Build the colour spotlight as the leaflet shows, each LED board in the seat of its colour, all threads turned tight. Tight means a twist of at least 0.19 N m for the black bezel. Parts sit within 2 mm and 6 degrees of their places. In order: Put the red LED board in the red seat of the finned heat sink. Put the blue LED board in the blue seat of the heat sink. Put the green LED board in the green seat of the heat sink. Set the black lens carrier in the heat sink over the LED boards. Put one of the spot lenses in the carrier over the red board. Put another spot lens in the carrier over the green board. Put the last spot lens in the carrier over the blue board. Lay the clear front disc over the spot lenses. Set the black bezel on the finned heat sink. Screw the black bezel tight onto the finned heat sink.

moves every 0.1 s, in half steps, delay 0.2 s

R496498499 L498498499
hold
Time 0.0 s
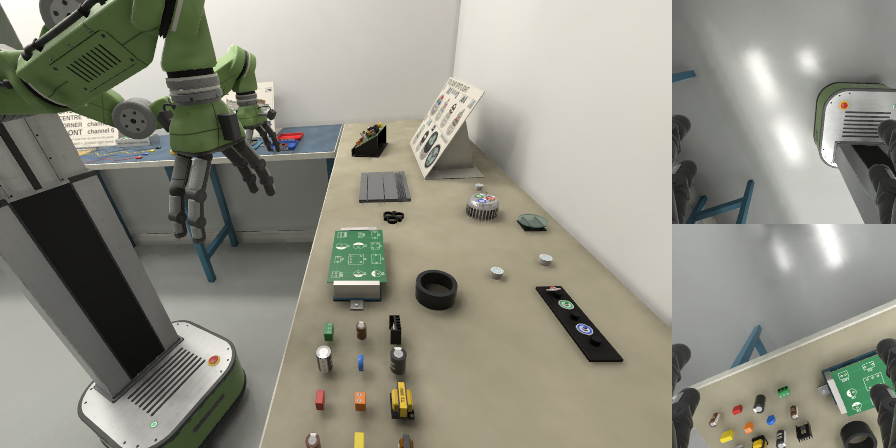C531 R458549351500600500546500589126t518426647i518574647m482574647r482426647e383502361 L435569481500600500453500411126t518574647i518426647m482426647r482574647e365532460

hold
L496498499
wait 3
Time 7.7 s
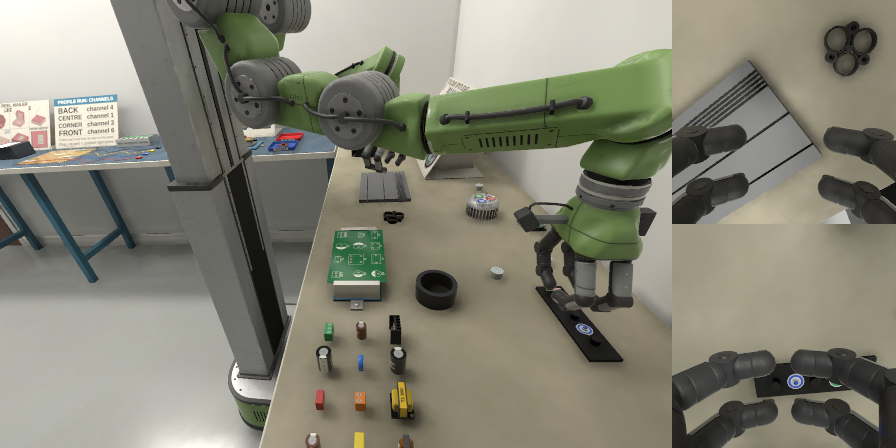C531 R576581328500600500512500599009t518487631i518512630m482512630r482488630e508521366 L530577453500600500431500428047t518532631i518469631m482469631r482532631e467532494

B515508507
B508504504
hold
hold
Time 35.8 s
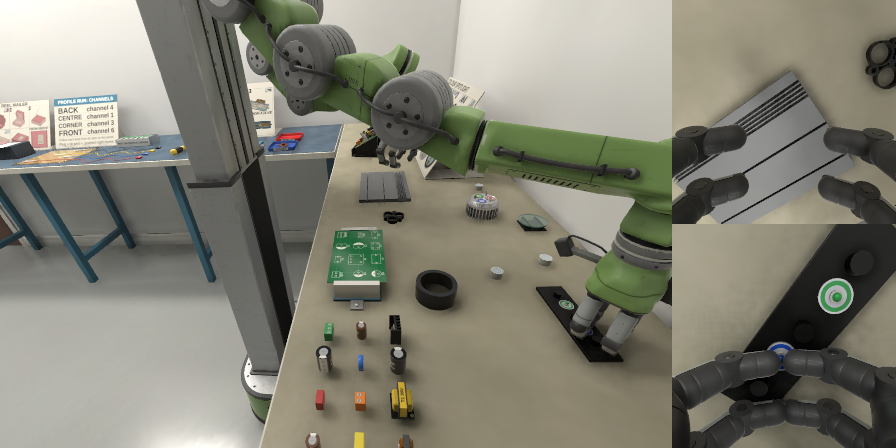C531 R593602326500600499582500558001t518491630i518508631m482507629r482494630e527522365 L540577459500600501433501426047t518532631i518469631m482469631r482532631e476533498

R496460509500498500500
R497456532500492500500
R496464558500486500500
R496474584502482501500
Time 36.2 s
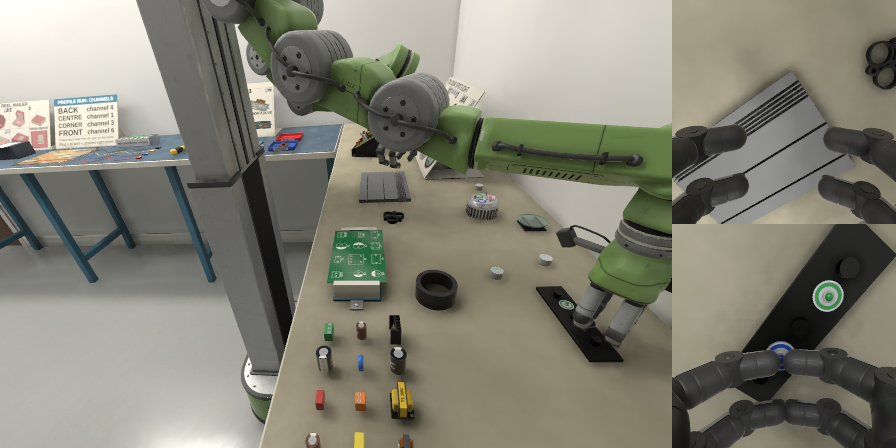C531 R593597327500600499581500559001t518491630i518508631m482507629r482494630e526523366 L540577459500600501433501426047t518532631i518469631m482469631r482532631e476533498

R496482604501478503500
R495484613499474502500
R496486616500472500500
R497486614502472501500
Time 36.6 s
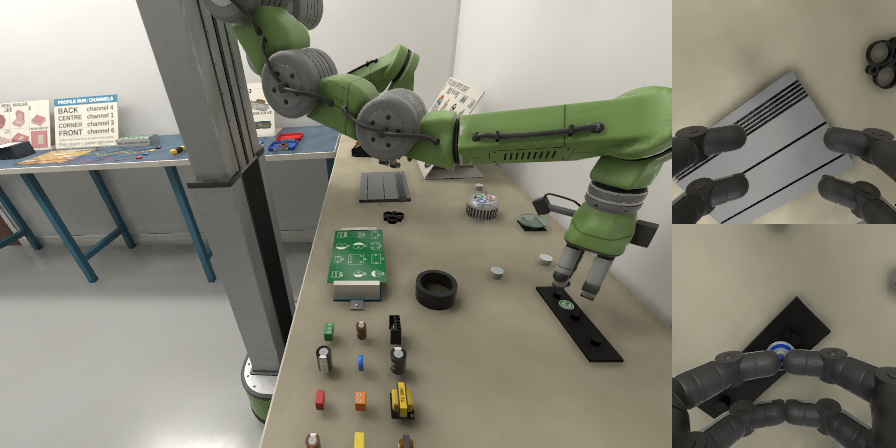C531 R592592346500600499571501570001t518491630i518508631m482507629r482494630e522529375 L540577459500600501433501426047t518532631i518469631m482469631r482532631e476533498

R497486614502474501500
R495486613502474501500
R496486611502474501500
R496486611502474501500
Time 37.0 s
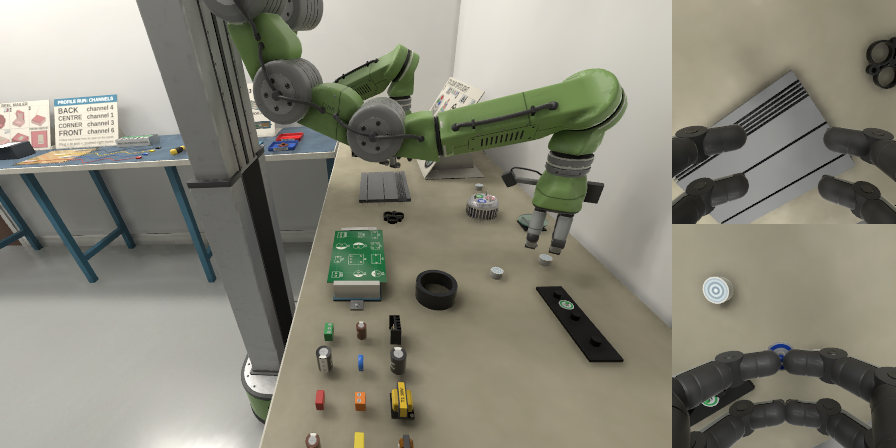C531 R592589370500600499556501583001t518491630i518508631m482507629r482494630e517534387 L540577459500600501433501426047t518532631i518469631m482469631r482532631e476533498

R496486611502474501500
R495486613502474501500
R496486611502474501500
R496486609500474500500
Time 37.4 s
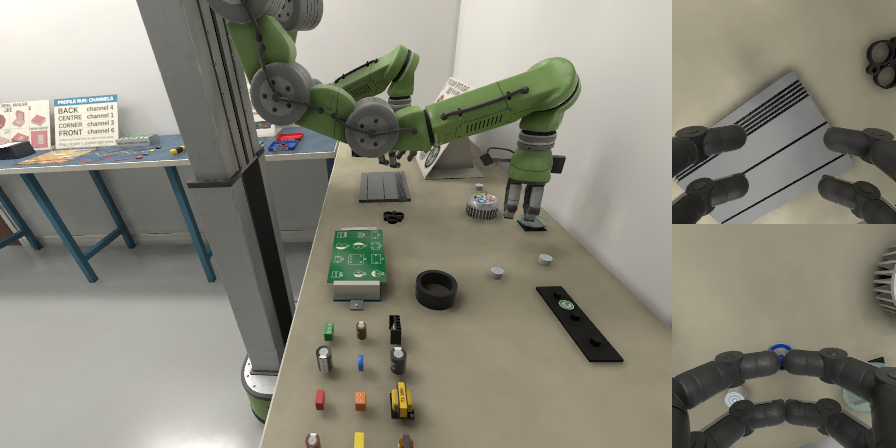C531 R592586394500600499539501592001t518491630i518508631m482507629r482494630e515535397 L540577460500600501433501426047t518532631i518469631m482469631r482532631e476533498

R498486603501476498500
R497488583503480499500
R496492558502486501500
R498494530
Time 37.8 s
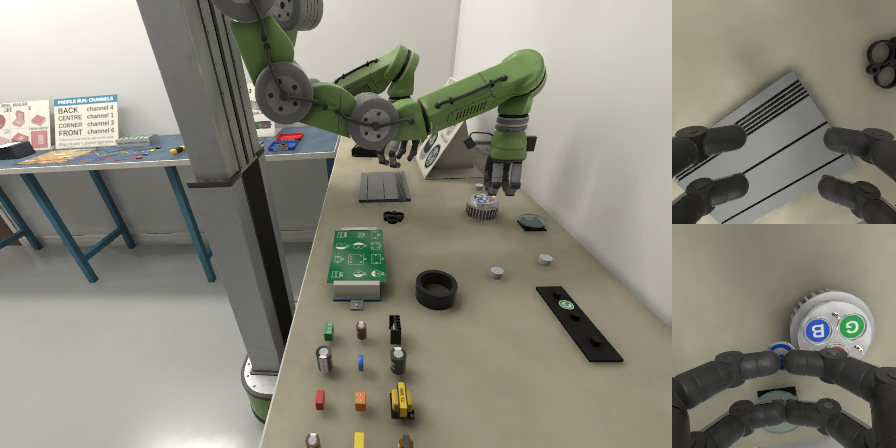C531 R591583417500600499522501598001t518491630i518508631m482507629r482494630e516534406 L540577460500600500433501426047t518532631i518469631m482469631r482532631e476533498

R498496511
R497498501503500499500
hold
hold
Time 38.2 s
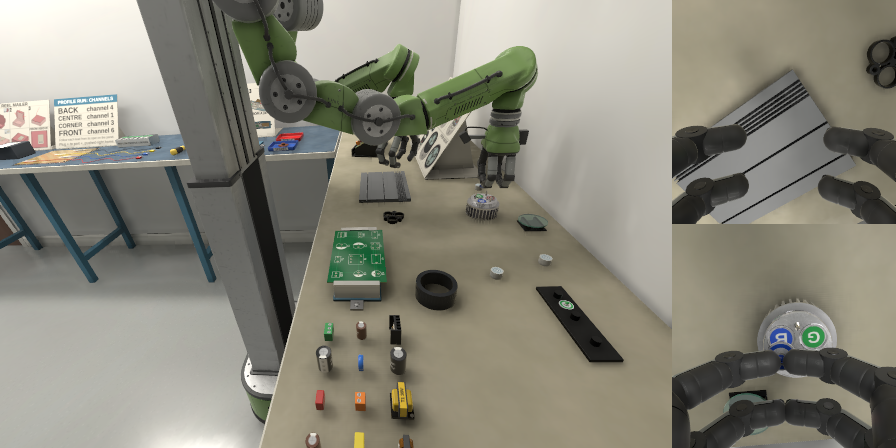C531 R591583423499600500517501599001t518491630i518508631m482507629r482494630e517533409 L540577460500600500433501426047t518532631i518469631m482469631r482532631e476533498

hold
hold
R499500497
hold
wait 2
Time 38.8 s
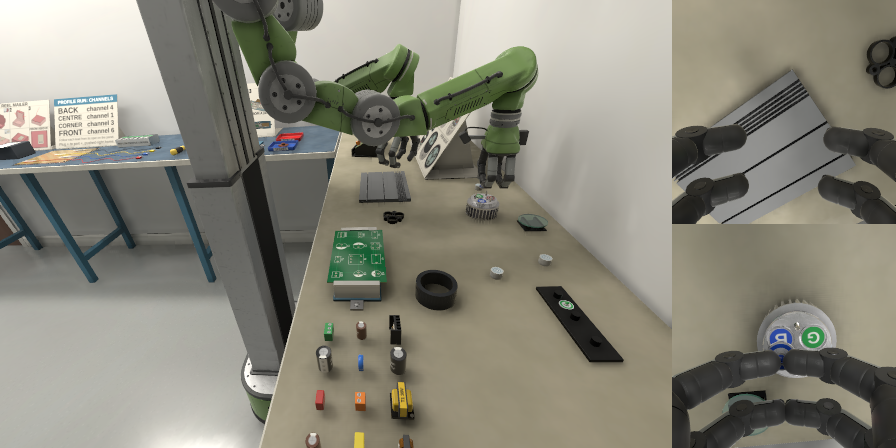C531 R591583422500600500517500599001t518491630i518508631m482507629r482494630e516533409 L540577460500600500433501426047t518532631i518469631m482469631r482532631e476533498

R498516499498500499500
R499534497
R498534499
R498526499
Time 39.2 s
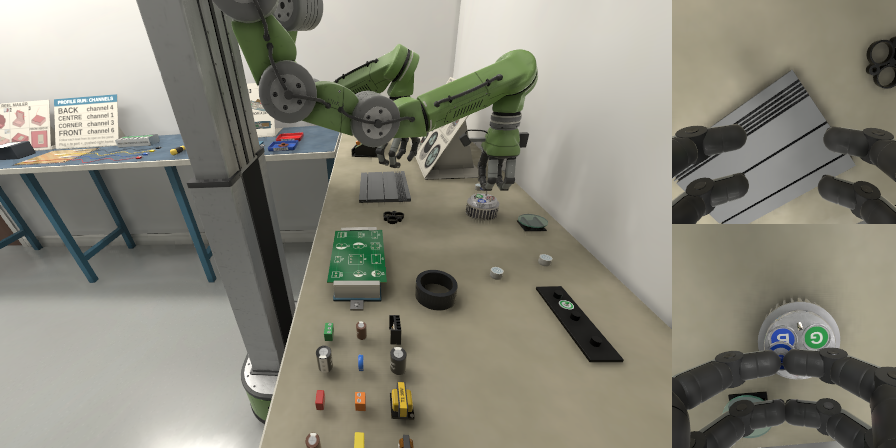C531 R591585422500600500517500599001t518491630i518508631m482507629r482494630e516533409 L540577460500600500433501426047t518532631i518469631m482469631r482532631e476533498

R498520499
R498518499
R497510501
hold
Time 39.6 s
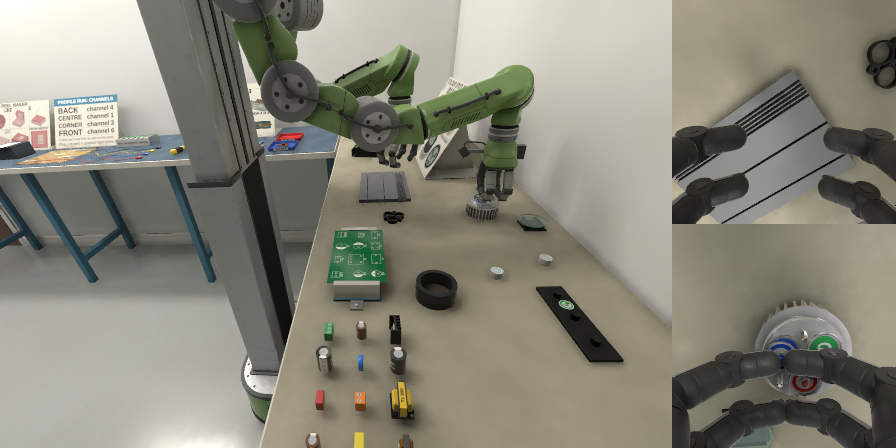C531 R592591422500600500517500599001t518491630i518508631m482507629r482494630e516536409 L540577460500600500433501426047t518532631i518469631m482469631r482532631e476533498

hold
R500500500
hold
hold
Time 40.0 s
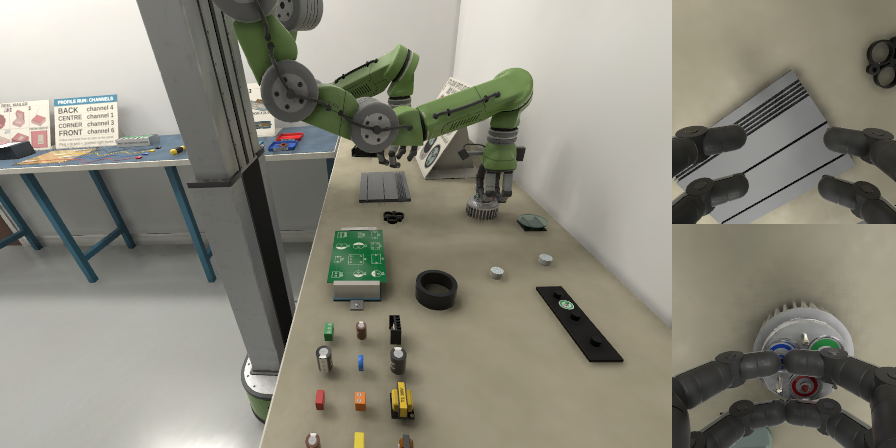C531 R591592422500600500517500599001t518491630i518508631m482507629r482494630e516536409 L540577460500600500433501426047t518532631i518469631m482469631r482532631e476533498

R497500501
R497500501501500498500
hold
hold
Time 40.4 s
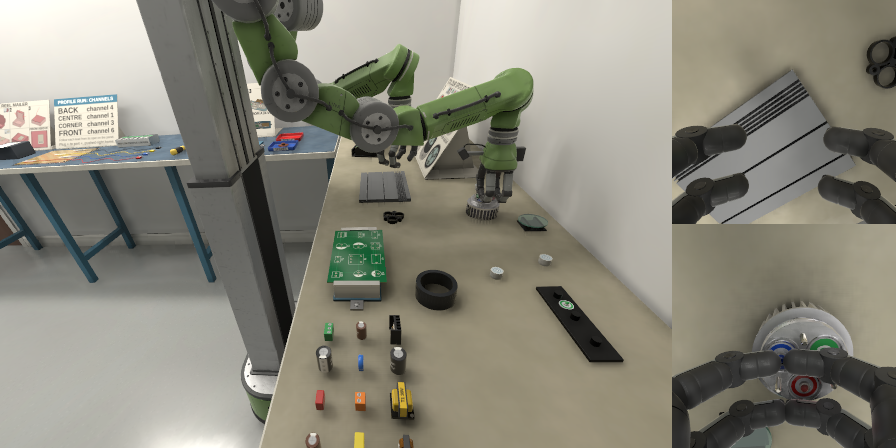C531 R592592422500600500517500599001t518491630i518508631m482507629r482494630e516536409 L540577460500600500433501426047t518532631i518469631m482469631r482532631e476533498

Rt500503499i500495498m500497499r500503499
Rt500501499i500498499m500499499r500501499
Rt500499500i500501500m500501500r500499500
Rt500498500i500502500m500501500
Rt500497500i500503500m500502500r500498500
Rt500496500i500505500m500504500r500495500
Rt500495500i500505500m500505500r500494500
Rt500498500
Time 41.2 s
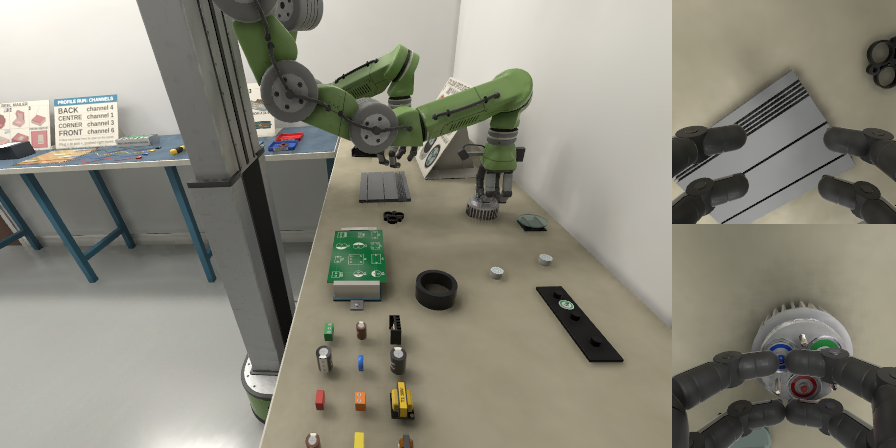C531 R592592422500600500517500599004t518489630i518509631m482508630r482493630e515537409 L540577460500600500433501426047t518532631i518469631m482469631r482532631e476533498

hold
Ri500501499m500502500
hold
Rr500499500
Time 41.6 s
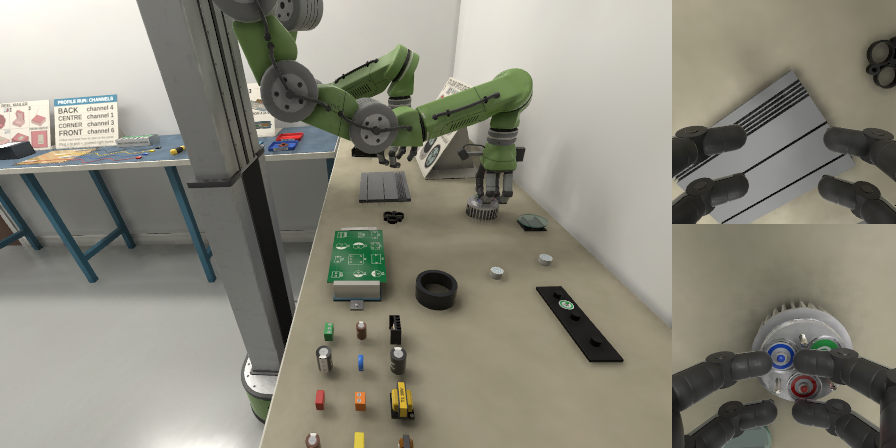C531 R592592422501600500517500599012t518486630i518514631m482513630r482487630e515537409 L540577460500600500433501426047t518532631i518469631m482469631r482532631e476533498

Rm500501501r500499501
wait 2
R499480494500496500500t500501499i500499499m500499499r500502499
R499464484500492500500t500503499i500495498m500495498r500505498
R499462456498478499500t500501500i500499500m500499499r500501499
R499472427499464502500t500502500i500497499m500496499r500503499
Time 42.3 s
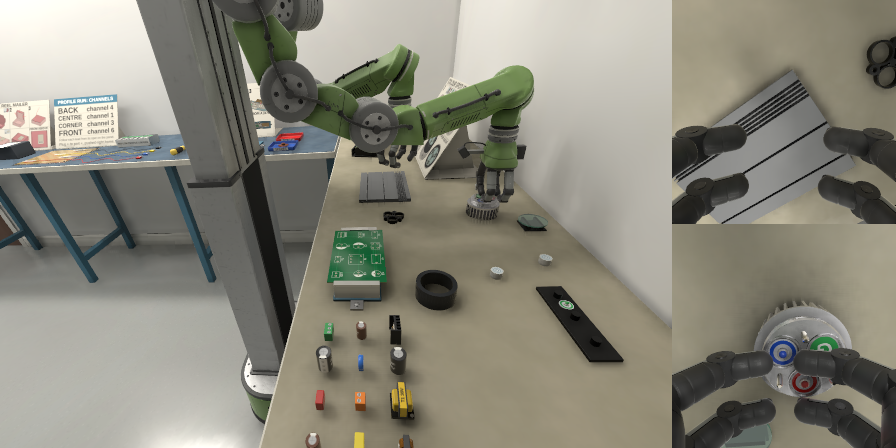C531 R592589421501600500515500599012t518486630i518514630m482514630r482487630e516536408 L540577460500600500433501426047t518532631i518469631m482469631r482532631e476533498

R501486403499452502500t500500501i500501501m500501501r500499501
R500502391500446500500i500501501r500499501
R500510386500444500500
R502510387500444500500
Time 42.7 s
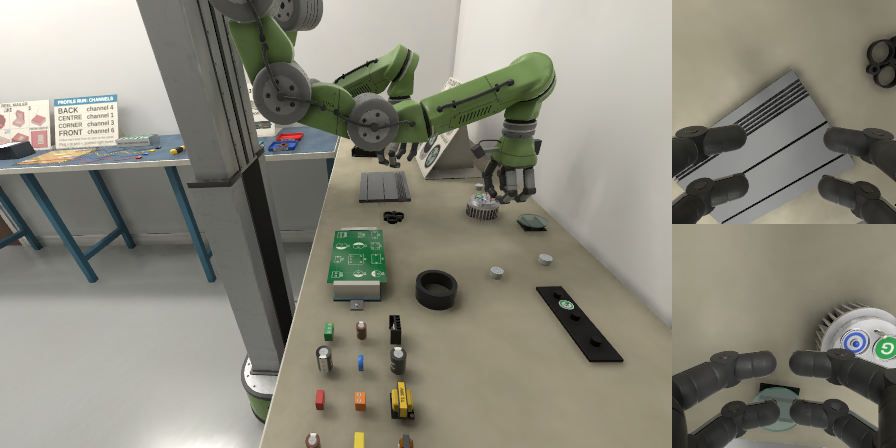C531 R592585405500600500487500599007t518488630i518511629m482511630r482489630e516534403 L540577460500600500433501426047t518532631i518469631m482469631r482532631e476533498

R501510389497444501500
R500510391498444499500
R499510388498444499500
R501510389498444499500
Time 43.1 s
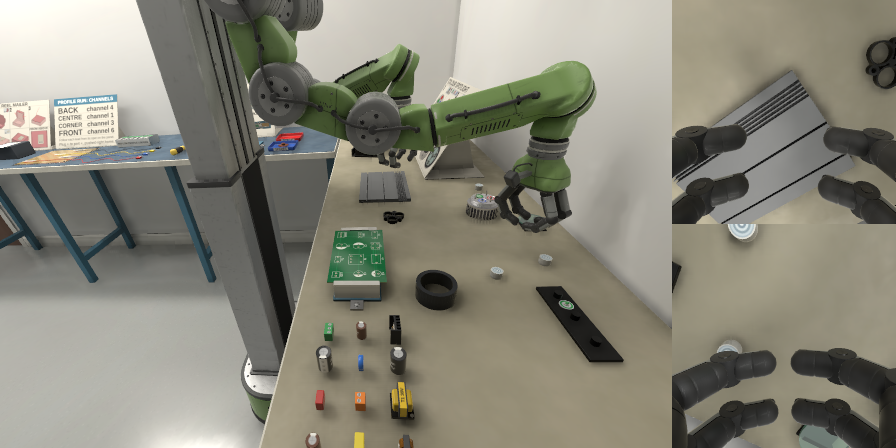C531 R593588381500600500448500586008t518488630i518512630m482512630r482488630e516532394 L540577459500600500433501426047t518532631i518469631m482469631r482532631e476533498

R500510393498444499500
R500508401498448499500
R501506418498458499500
R499504441497470501500
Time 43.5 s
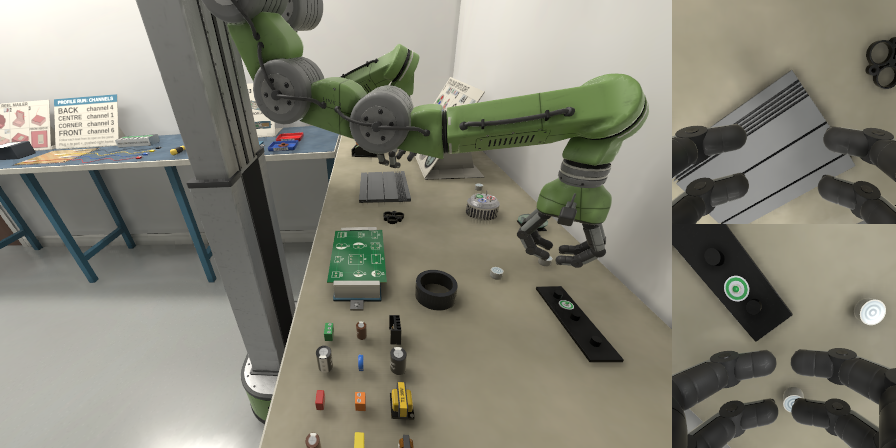C531 R593590357500600501418500558009t518488630i518512630m482512630r482488630e519529383 L540577459500600500433501426047t518532631i518469631m482469631r482532631e476533498

R499500470498484499500
hold
R496498502
hold
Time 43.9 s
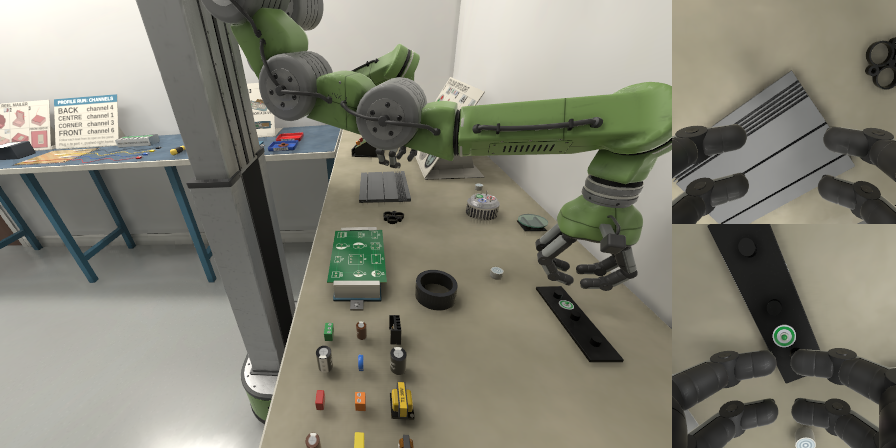C531 R593591346500600501409500542009t518488630i518512630m482512630r482488630e522525377 L540577459500600501433501426047t518532631i518469631m482469631r482532631e476533498

R498502503
R499516502
R499532502499500502500
R498536503
